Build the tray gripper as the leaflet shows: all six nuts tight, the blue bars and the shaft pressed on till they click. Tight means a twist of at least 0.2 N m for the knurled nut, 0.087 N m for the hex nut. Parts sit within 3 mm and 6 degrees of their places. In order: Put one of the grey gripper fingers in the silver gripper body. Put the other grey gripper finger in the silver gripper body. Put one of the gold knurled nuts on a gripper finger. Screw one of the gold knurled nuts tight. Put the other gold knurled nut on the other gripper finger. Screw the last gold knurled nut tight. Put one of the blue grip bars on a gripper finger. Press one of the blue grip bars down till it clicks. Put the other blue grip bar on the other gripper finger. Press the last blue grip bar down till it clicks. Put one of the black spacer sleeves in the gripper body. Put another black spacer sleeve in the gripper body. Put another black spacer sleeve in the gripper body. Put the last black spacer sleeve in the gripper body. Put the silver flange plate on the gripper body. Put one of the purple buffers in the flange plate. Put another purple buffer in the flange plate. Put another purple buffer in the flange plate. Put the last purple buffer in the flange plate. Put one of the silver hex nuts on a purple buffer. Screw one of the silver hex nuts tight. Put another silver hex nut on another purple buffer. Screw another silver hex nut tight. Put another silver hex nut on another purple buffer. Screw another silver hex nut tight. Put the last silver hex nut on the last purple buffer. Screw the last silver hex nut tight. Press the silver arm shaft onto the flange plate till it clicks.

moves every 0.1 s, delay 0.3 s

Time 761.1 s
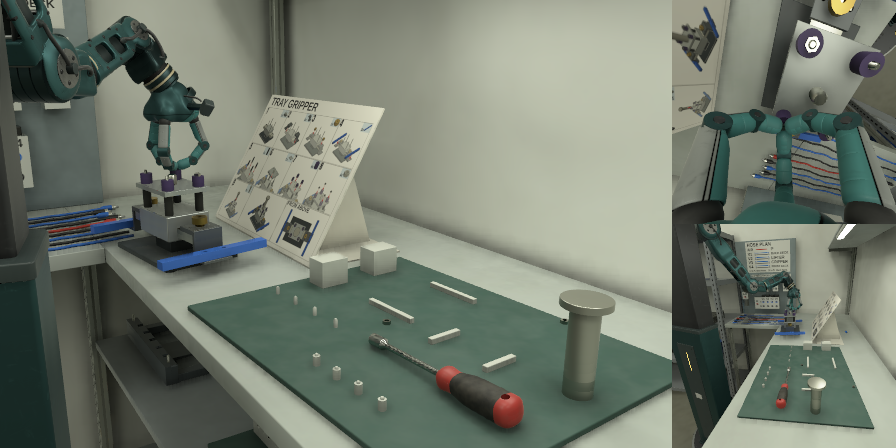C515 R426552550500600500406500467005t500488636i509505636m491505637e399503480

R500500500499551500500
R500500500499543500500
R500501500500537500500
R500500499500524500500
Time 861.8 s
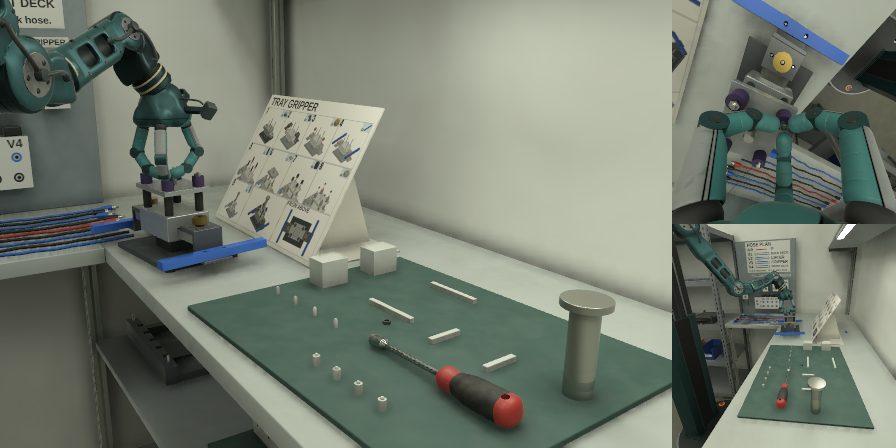C515 R429551525500600499422499437013t500485636i513507636m487507636e401505451

R500500500500481501500
R501500500500483501500
R500500500500489500500
hold
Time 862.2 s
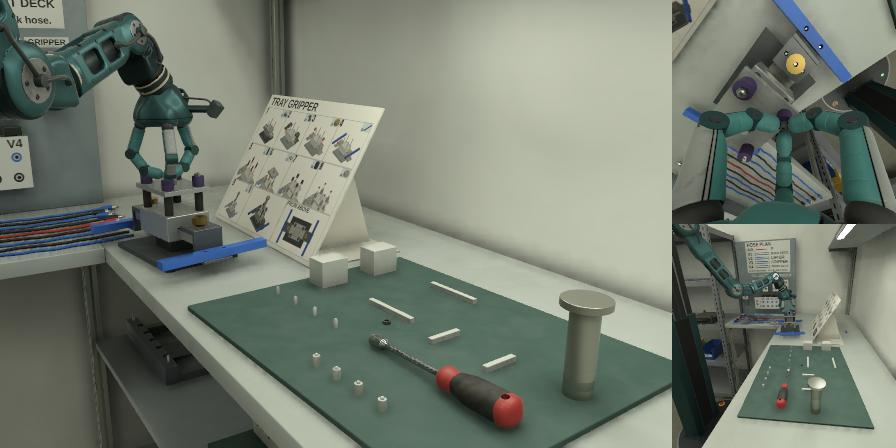C515 R429551525500600500443500418013t500485636i513507636m487507636e402507448

R500500500501499500500
hold
hold
Rt500503500i498499500m502499500
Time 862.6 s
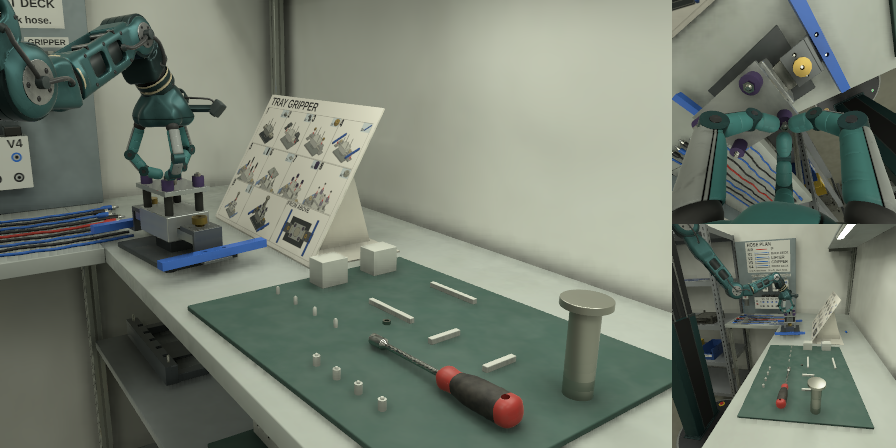C515 R429551525500600500455500411013t500485636i513507636m487507636e403507447

Rt500505500i496498500m504498500
Rt500505500
R500500499499501500500t500505500i496498500m504498500
Rt500505500i501500500m499500500
R500500500500504500500t500501498i498499498m502499498
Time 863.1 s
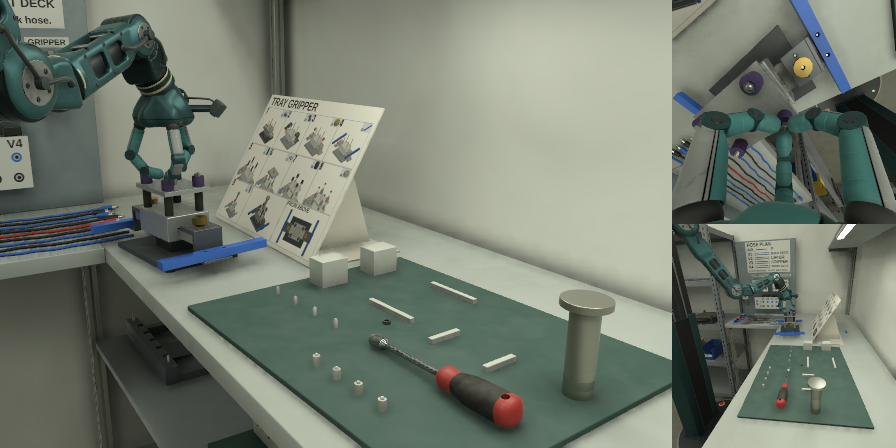C515 R429551525500600500455500411009t500488636i511507636m489507636e403507447

R499501499500523500500t500502497i495497496m505497496
R499502499499544500500
R499501499499555500500i496498497
R499501500500558500500i496498498m504498498
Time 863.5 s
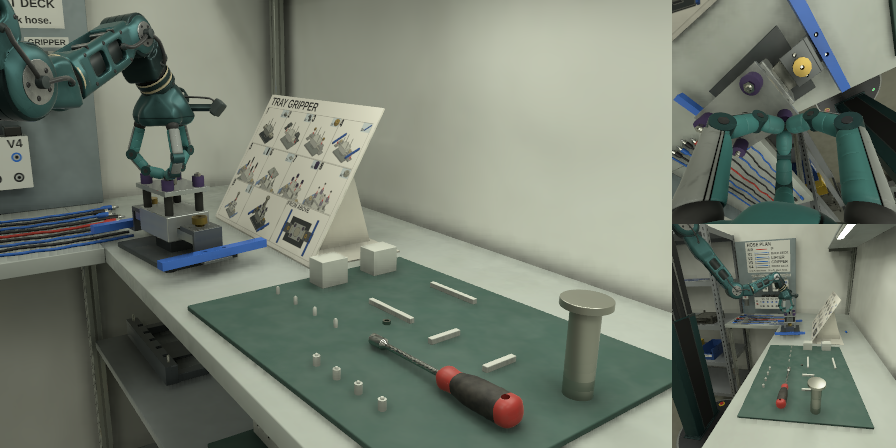C515 R429551525500600500453500412005t500491637i510506636m490506636e403507448

R499501500500559499500
R499501501499559499500
R499501501499559500500
R500501501499558500500
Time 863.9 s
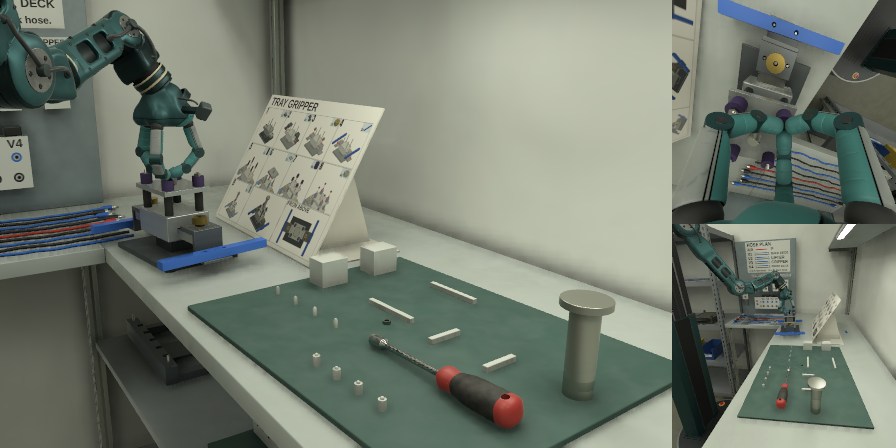C515 R429551525499600500407499463005t500490636i510506636m490506636e400503454

R500501501499553500500
R500501501499549500500
R500501501499538500500
R500501501499520500500
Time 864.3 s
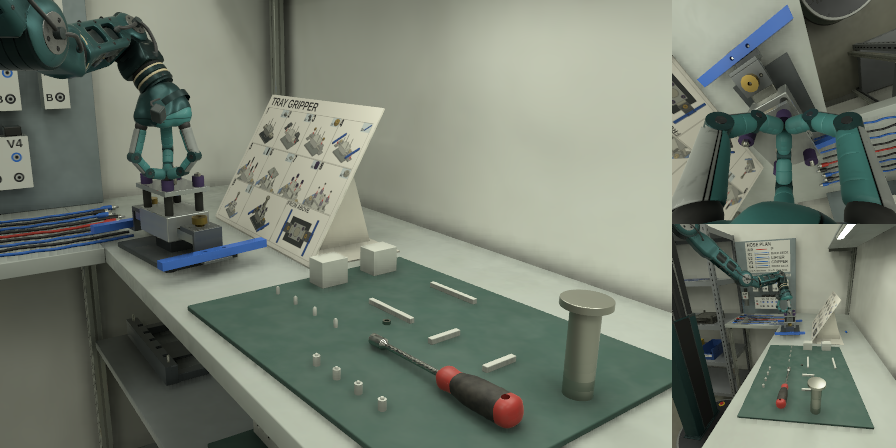C515 R429551525499600501410499544005t500490636i510506636m490506636e402491468

R500501501500507501500
R500501501500501501500
hold
hold
